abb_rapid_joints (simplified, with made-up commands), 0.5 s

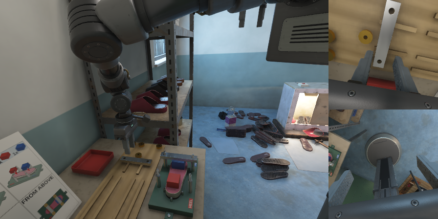R joints 154 7 -129 125 -32 39 -154, 377 -89 537, 0 0 -100, 0 -100 0, 110. L joints 67 60 -105 84 -53 -7 -21, 436 505 88, 0 -1 -100, -73 68 0, 36. Torso joints 941. Base. Camera -138 632 488, 82 -43 -38, -48 -87 -6
T_ROB_R: MoveAbsJ [154.4,7.2,-129.1,124.7,-31.6,39.1,-154.4], v10, fine, tool0;
T_ROB_R: g_MoveTo 110.0;
T_ROB_L: MoveAbsJ [66.5,60.4,-105.0,83.6,-53.4,-7.3,-20.8], v10, fine, tool0;
T_ROB_L: g_MoveTo 35.6;
Set_torso [941.0];
Set_base [0.0,0.0,0.0];

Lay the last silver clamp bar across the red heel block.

T_ROB_R: MoveAbsJ [154.4,7.2,-129.1,124.6,-31.6,39.1,-154.4], v10, fine, tool0;
T_ROB_L: MoveAbsJ [66.5,58.6,-105.0,77.2,-52.9,-4.5,-24.2], v60, fine, tool0;
